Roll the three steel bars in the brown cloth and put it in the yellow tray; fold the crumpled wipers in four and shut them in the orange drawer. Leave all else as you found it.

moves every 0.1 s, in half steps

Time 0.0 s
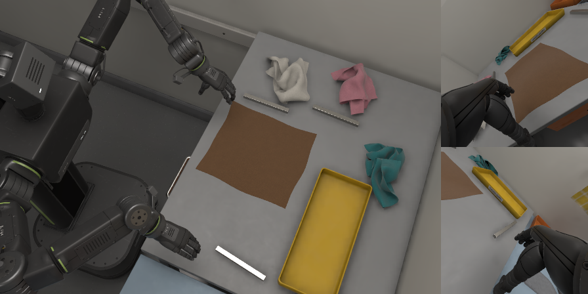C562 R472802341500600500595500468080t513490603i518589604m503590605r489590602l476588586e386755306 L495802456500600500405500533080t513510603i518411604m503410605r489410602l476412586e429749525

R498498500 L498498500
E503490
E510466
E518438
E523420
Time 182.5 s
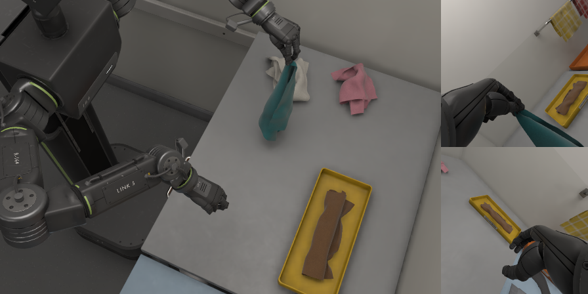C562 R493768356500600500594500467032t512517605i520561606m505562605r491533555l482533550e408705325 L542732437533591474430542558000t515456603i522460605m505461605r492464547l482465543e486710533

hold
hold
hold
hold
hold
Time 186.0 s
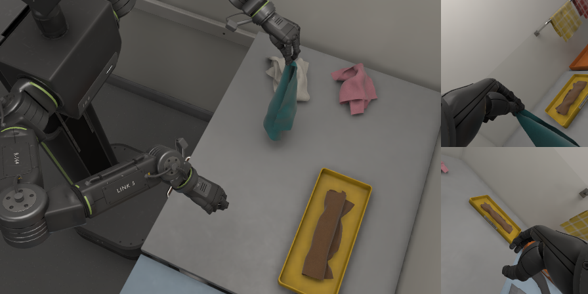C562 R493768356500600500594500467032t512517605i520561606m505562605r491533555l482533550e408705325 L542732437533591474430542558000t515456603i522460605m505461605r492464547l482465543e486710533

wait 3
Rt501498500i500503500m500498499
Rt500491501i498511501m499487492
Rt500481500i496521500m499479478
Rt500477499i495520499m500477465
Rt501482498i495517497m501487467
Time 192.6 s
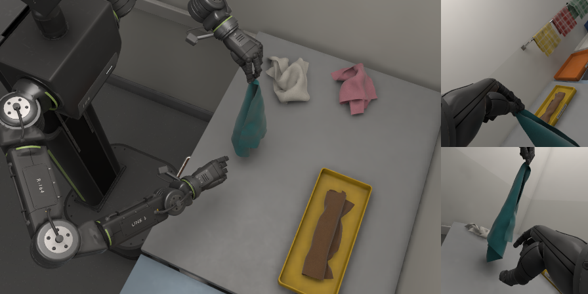C562 R497795394527576559582450528033t513508604i513571605m505536562r492534555l482533550e409746323 L518730422530591471435542563000t515456603i522460605m505461604r492464547l482465543e489704525

R527510507529520529500
R527510507528522527500
R527510507530522527500
R525510508531522529500
R524510506531522529500
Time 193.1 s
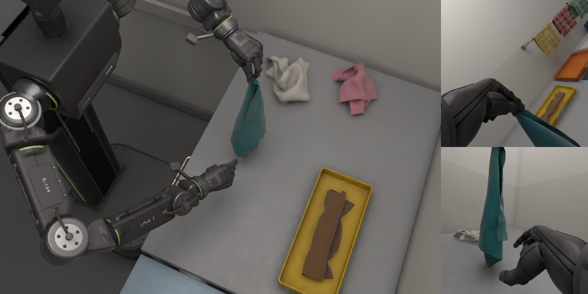C562 R502797395522568570593463507033t513508604i513571605m505536562r492534555l482533550e413749325 L518730422530591471435542563000t515456603i522460605m505461604r492464547l482465543e489704525

R525510508529522529500
R527510507529522529500
R527510507529522529500
R525512508531520529500
R523512508530520527500
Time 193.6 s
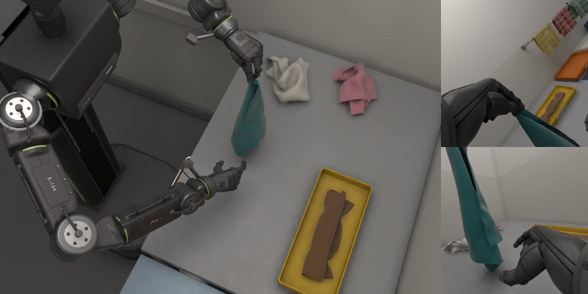C562 R508799397520557580598483488033t513508604i513571605m505536562r492534555l482533550e417752328 L518730422530591471435542563000t515456603i522460605m505461604r492464547l482465543e489704525

R522512511530520527500
R520512511528520527500
R517512516521516521500
R514514521
R513514525
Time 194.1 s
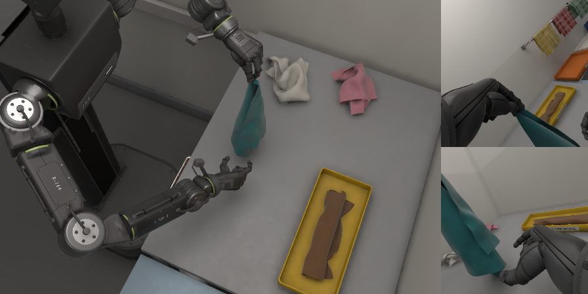C562 R512802400521547586597500476033t513508604i513571605m505536562r492534555l482533550e420757331 L518730422530591471435542563000t515456603i522460605m505461604r492464547l482465543e489704525

R509516531
R507516531
R505516532
R503514526
R504510522
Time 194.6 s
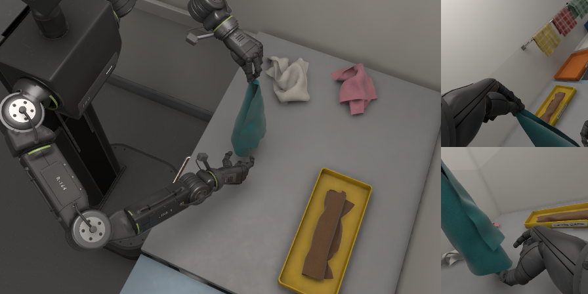C562 R514805406521547586597500476033t513508604i513571605m505536562r492534555l482533550e421763335 L518730422530591471435542563000t515456603i522460605m505461604r492464547l482465543e489704525

hold
hold
R497500503
hold
hold
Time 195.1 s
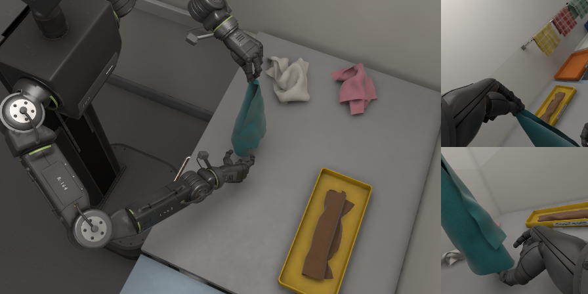C562 R514806407521547586597500476033t513508604i513571605m505536562r492534555l482533550e421765337 L518730422530591471435542563000t515456603i522460605m505461604r492464547l482465543e489704525

hold
R498498501
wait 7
R495496495502502499500t500504500i500497500 L496498501500498500500
R491492490502506499500t500510500i500491500 L496498499500496500500
R484488482504510499500t500513500i500487500e467520493 L496498499500494500500
R480484474506514498500t500512500i500488500e457528494 L498498499499490498500
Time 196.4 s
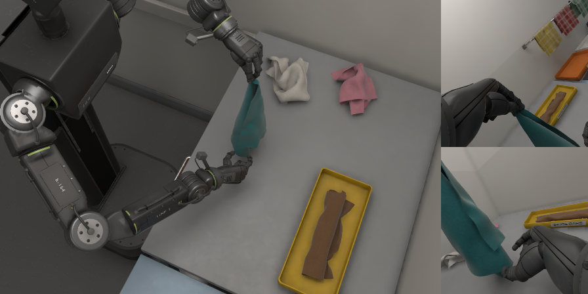C562 R513804405524546585596500473019t513518604i513561605m505536562r492534555l482533550e419767336 L518730422531591471433542561000t515456603i522460605m505461604r492464547l482465543e489704525

R480480472507516496500t500501500i500498500 L498498499499488498500
R482476474507516496500t501508498i501492498m500500499r500500499l500500499 L496498499500488500500
R488478480507516496500t500501500i500497500m500500501r500500501 L496500499500484500500
R492482488505516496500t500503500 L496500499500482500500
R495488495505516496500t500499501i500502501m500500501r500500501 L498500499500478500500
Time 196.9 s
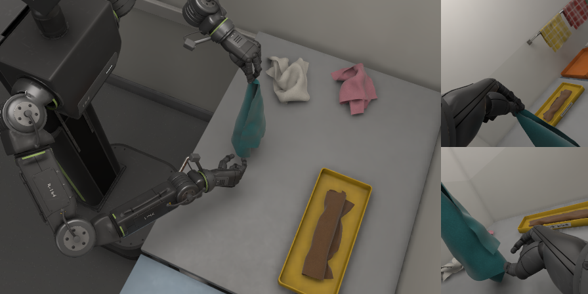C562 R511801401533542584593500464010t513523604i513555605m505536562r492534556l482533550e410773336 L518730422533591474428542555000t515456603i522460605m505461604r492464547l482465543e490702522

R497490497505516496500t501510498i501491498m500500498r500500498l500500499 L498498499500476500500
R498490499505516496500t500501500i500499500m500501500r500500499l500500501 L496498499502474499500e504474463
R498490499505514496500t500505499i500494499m500500499l501500500 L496498499502474499500e501468466
R498490501505514496500t499496501i499504501m500500501r500500501l501500501 L496498499502474499500e498464465
R498492499505514496500 L496496499499474498500e497464466
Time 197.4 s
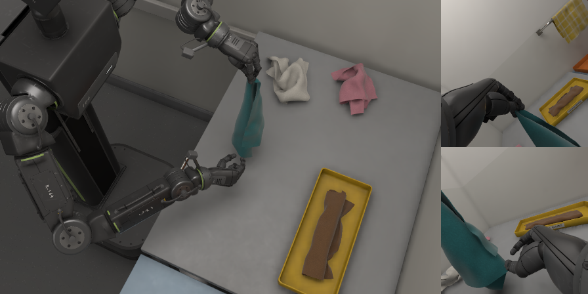C562 R511799401542539582589499455004t513527604i513551605m505537562r492534555l482533550e405781341 L518730422537591480420542543000t515455603i522460605m505463603r492464547l482465543e491698516

R498490501505516496500 L496496499499474498500e495464462
R500490500505516496500 L496498499499474498500t503481488m499505497e494462462
R501488502505516496500 L498500499500476500500e489458460
R501490502505516496500 L498500499500476500500e484452459
R501490502505516496500 L498498499500474500500t499514505i498498501m501490506r500500502l501501502e477446457
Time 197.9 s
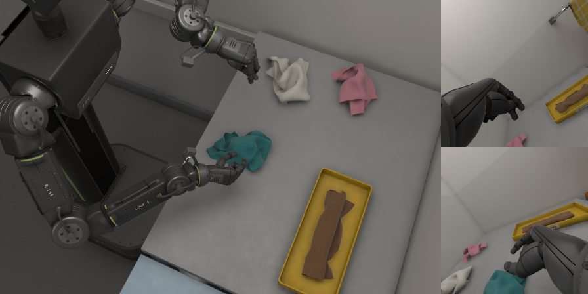C562 R512797400551535579584499446009t513524604i513554605m505537562r492534555l482533550e402788347 L518730421540591486414542529000t514448600i522461605m504469600r492464547l482465543e489690510

R501488502505514495500 L496498499500474500500t499515505r500501504l501502504e470440452
R501490502505514496500 L496498499502474499500t499514504m501490505r500502506l501502505e466438452
R501488504505514496500 L498498499502474499500l500501504e463440450
R501488504505516496500 L498496501500474500500r500501504l500500503e463444448
R501488504503516497500 L498496501500474500500t499509503m500492503l500500502e463450448
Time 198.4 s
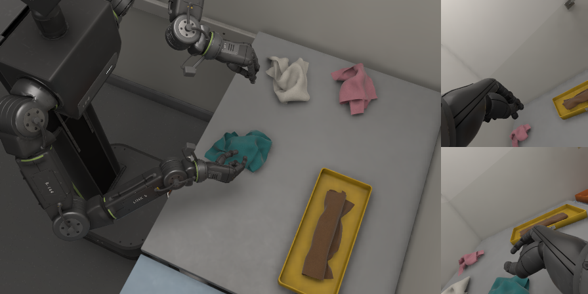C562 R513795401560531574578499437009t513524604i513554605m505537562r492534555l482533550e400794354 L518730421542591494410542512000t513454601i521458606m504466601r492466554l482467549e483678500

R501488504503516497500 L498498501500474500500i500501500m500491503e464454448
R501490502503516497500 L498498501500474500500t499509502e464460446
R502488501505516496500 L498498499500474500500t499508502m500492504e464464446
R502490501505514496500 L498498499500474500500e464468448
R501490502505512496500 L496498499502478499500t498506502i501501500m499493504r500500499l500500499e468474453
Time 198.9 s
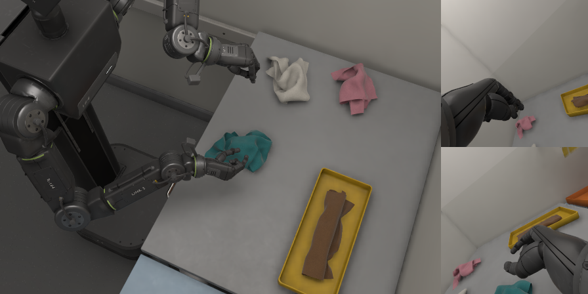C562 R514793401568528568571500430009t513524604i513554605m505537562r492534555l482533550e398798362 L518730421542591502409542496000t512454601i521459605m504466600r492466555l482467549e475670491

R501492502503510497500 L496498501502484499500t498505501r500500498l500500498e475480461
L496498501500490500500t498506501i501500500
R499496502
Lt498505502m499494504r500499499l500500499
Lt498505502r500499498
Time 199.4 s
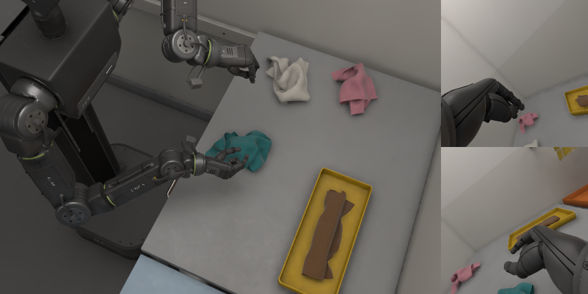C562 R514792401570526566568500427009t513524604i513554605m505537562r492534555l482533550e398800366 L518730421542591504410542491000t513454600i522460605m504466600r492466552l482467547e472668486

Ll500499499
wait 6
Lt497507502i501498501m498492505
Lt497516503i502491502m499485505r500500502l500500501
Lt497525503i502483503m499476505
Lt497528503i502480502m498476504
Li500484501m499483502r499500502l500500501
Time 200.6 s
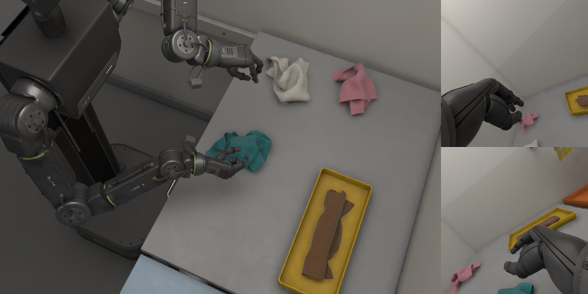C562 R514792401570526566568500427009t513524604i513554605m505537562r492534555l482533550e398800366 L518730421542591504410542491014t510474603i523448608m503446605r492465553l482466547e472668486

Lt500509500i500488499m501493500l500500501
Lt501503501i499492499l500500501
Lm502499500r500500501l500500501
Lt501500501i498500498
Lm501500500
Lt501499500r500501501
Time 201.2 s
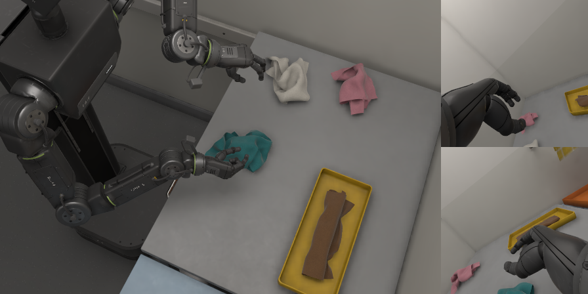C562 R514792401570526566568500427009t513524604i513554605m505537562r492534555l482533550e398800366 L518730421542591504410542491030t511482604i521439606m505439605r491466555l482466549e472668486

hold
Lt501499500i499500499m501500500
Lt501500501
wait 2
Li500498501m500501500
Lt500506501i499492502m499507497
Lt500516501i496482501m499518483
Lt500524500i494476499m499523467
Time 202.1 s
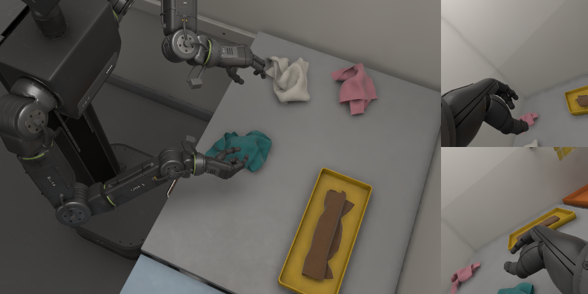C562 R514792401570526566568500427009t513524604i513554605m505537562r492534555l482533550e398800366 L518730421542591504410542491036t512488606i519431607m505447601r491466556l482466549e472668486

Lt501523498i495480497m500517462
Li498488497m500507475
Li498496498m501501489
Lt500502499m501500497
hold
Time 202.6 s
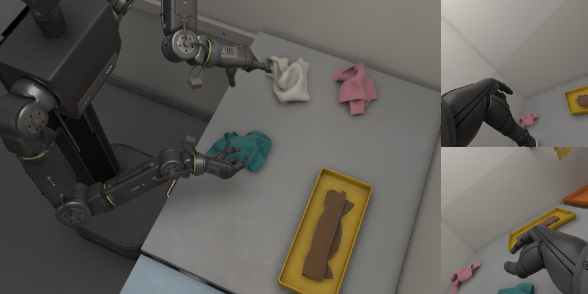C562 R514792401570526566568500427009t513524604i513554605m505537562r492534555l482533550e398800366 L518730421542591504410542491060t513510603i513412603m505464563r491466556l482466549e472668486

Lm500500499
Rt500497500i500504500 L499500502t500492501i500510502l501501501
R494500500495496504500t500494500i500506500 L500508508500506500500t500487501i500516502e497498505
R489500499489492505500 L502518516500514500500t500484501i500517501e497498519
R481500499480486512500 L505534526501524502500t500486500i500513500e505504540
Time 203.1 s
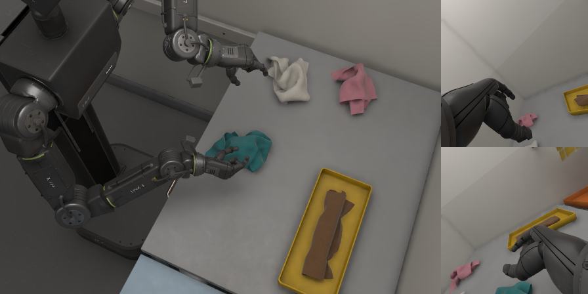C562 R513792401568529567570499429017t512519604i513560605m505537562r492534555l482533550e398799365 L518731422542591503409542494038t513497604i513428605m505463563r491467556l482467550e472667487

R477500498475480515500 L506546536501532504500t500486500i500512500
R473502499472476518500 L506554542502538506500t500496500i500502500
R470504498469474521500 L507558546502542506500t500490499i501509499m500500499r500500499l500500499e541546592
R470504498469474521500 L507560546502542506500t500499500i500502500r500499500l500500501e548564603
R470504496467474522500 L506560544501542504500t500497500i500505500e552582610
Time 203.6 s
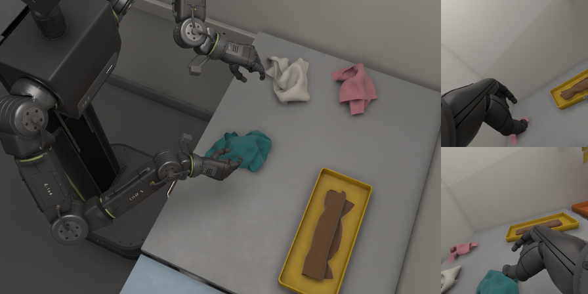C562 R508793400553550568580496441018t512518604i513560605m505537562r492534555l482533550e400791351 L520742430538592493410539518022t513485604i513438605m505463562r491466555l482467550e477673502

R470502496469474521500 L506560544501542504500i499500501l500500501e545594614
R470502496469474521500 L506560544501542504500t501489498i501511498m500500499r500500499l500500499e535602617
R468502499469474521500 L507560546501542504500t500498500i500501500m500500501r500501500l500500499e522606616
R471504500469474521500 L507560546499542504500t500494500i501506499m500500501e511610611
R471506502469474521500 L506560544499542504500t499503501i499496501e499610606
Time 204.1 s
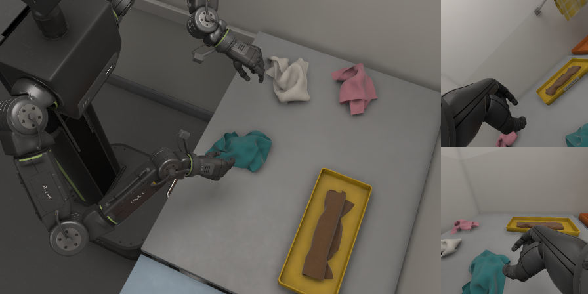C562 R502795400533570563590497456018t512518604i513560605m505537562r492534555l482533550e404781340 L522754438532593484418536544014t513480604i514443605m505464562r492467556l482467550e483692524

R472506504466474520500 L506560542502540506500e490604596
R473508508466474518500 L503562541504536507500e486594575
R472510512465474514500 L501564539507532509500t500501500e484582561
R473514516465474510500 L496568537509526510500e486570546
R472518520465474508500 L493570533512520513500e491562534
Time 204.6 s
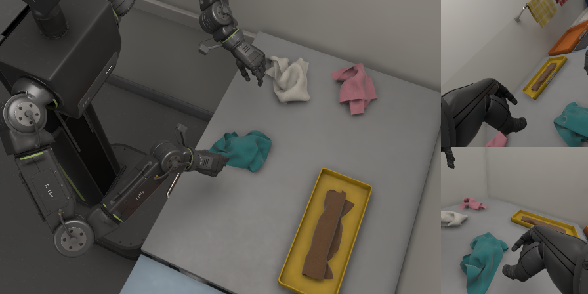C562 R496798402516586548596498472018t512518604i513560605m505537562r492534555l482533550e410774337 L522767446523595481428530563018t513482604i513440605m505464563r492467556l482467550e481710539

R474520526464474506500 L490572532513516515500e494556523
R473520530462474505500 L490574530515516515500e497550518
R476522532462474505500 L488574530515516515500e497546511
R476522532462474505500 L488574530516516514500e497542513
R476524532464474504500 L488574530515516515500e499540504
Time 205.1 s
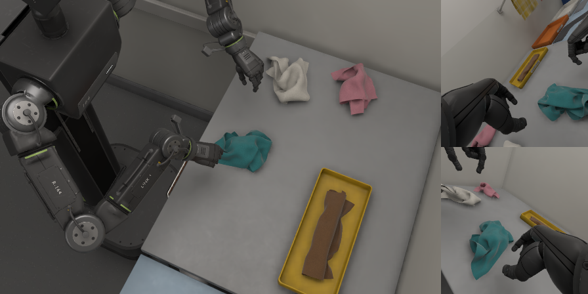C562 R491803407506596527599497490018t512518604i513560605m505537562r492534555l482533550e416772339 L520782452512599489433516572018t513482604i513440605m505464563r492467556l482467550e480720543

R475524530464474504500 L488574530515516515500e501538502
R474524532464474504500e544482517 L487574529515516515500e501536502
R475522530464474506500e550468515 L487570529515514515500e502534499
R478518527468478505500e549464511 L490560524513512511500e503526497
R483514519476484503500e540470509 L491546519511510509500e503518497
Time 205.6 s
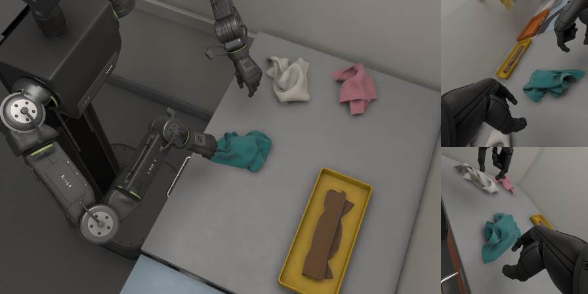C562 R487808412501600504600499507018t512518604i513560605m505537562r492534555l482533550e424769342 L518796458502600498440503580018t513482604i513440605m505464563r492467556l482467550e480727544

R488508510486490502500 L493528512
R493504504
hold
hold
hold
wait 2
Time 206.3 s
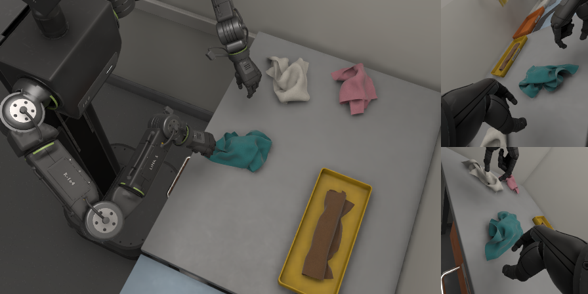C562 R486809413500600500599500511018t512518604i513560605m505537562r492534555l482533550e427767343 L518799459500600500441500581018t513482604i513440605m505464563r492467556l482467550e480729544

L497498497
hold
hold
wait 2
R501506502e505496503
R504514505500498500500e509492504
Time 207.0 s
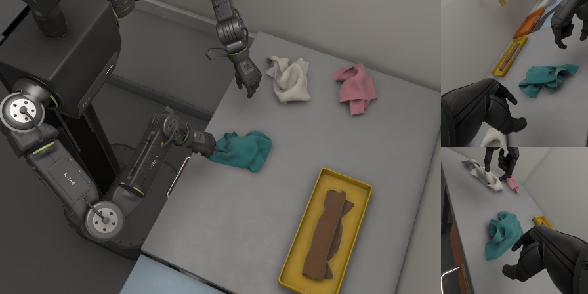C562 R486809413500600500599500511018t512518604i513560605m505537562r492534555l482533550e427767343 L518799459500600500441500581018t513482604i513440605m505464563r492467556l482467550e480729544

R510526512500494500500e517488508
R513536517500492500500e518494514
R516544518500492500500e516504518
R518548520499492498500
R518550520499490498500
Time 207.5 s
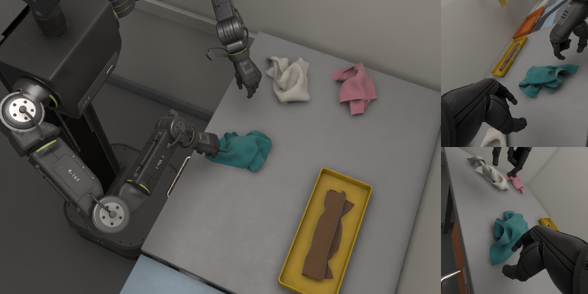C562 R489816416499600500599501515018t512518604i513560605m505537562r492534555l482533550e430766345 L518799459500600500441500581018t513482604i513440605m505464563r492467556l482467550e480728544

R516548518499490498500
R510542514
R505536509e496524516
R501528504e493522512
R498524501
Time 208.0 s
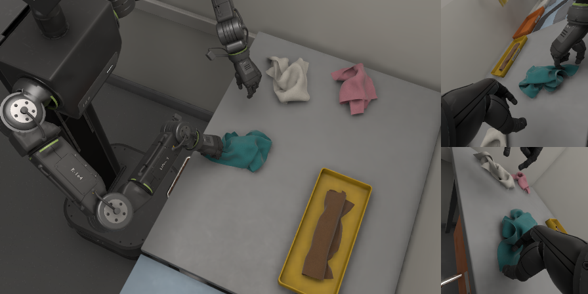C562 R492825419500600499598500519018t512518604i513560605m505537562r492534555l482533550e431770349 L518799459500600500441500581018t513482604i513440605m505464563r492467556l482467550e480728544

R499518498
R498516499
R498512499
R498508499
hold
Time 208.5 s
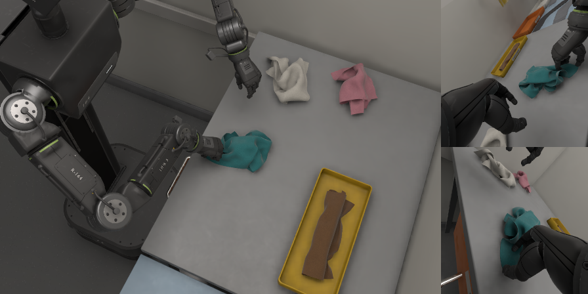C562 R492827419500600499598500519018t512518604i513560605m505537562r492534555l482533550e430772350 L518798459500600500441500581018t513482604i513440605m505464563r492467556l482467550e480728544

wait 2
R500504500t500505500i500496500
R502504499
R504504501i500496500
R504504501t501504500i500495500
R504504501t501504500
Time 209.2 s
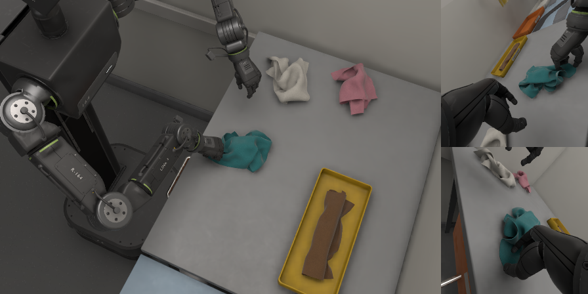C562 R492827419500600499598500519012t512522604i513556605m505536562r492534555l482533550e430772350 L517799459500600500441500581018t513482604i513440605m505464563r492467556l482467550e480728544

R504504501i500496500
R504504501t500504500i500495500
R504504501t500504500i500495500
R504506501t500504500i500495500
R504506499t500504500i500495500
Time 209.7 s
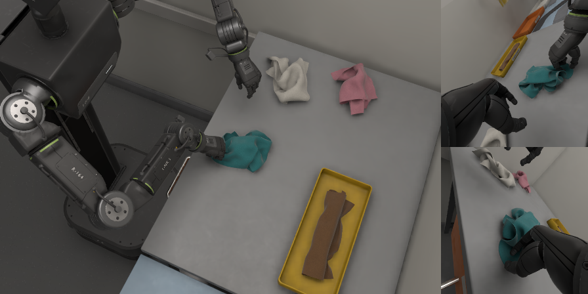C562 R494827419500600499598500519004t512526604i513550605m505536562r492534555l482533550e431772351 L518799459500600500441500581018t513482604i513440605m505464563r492467556l482467550e480728544

R504506499t500504500i500495500
R504506499t501505500i501495500
R502506499i501494499
Rt501505500i501494499
Rt500505500
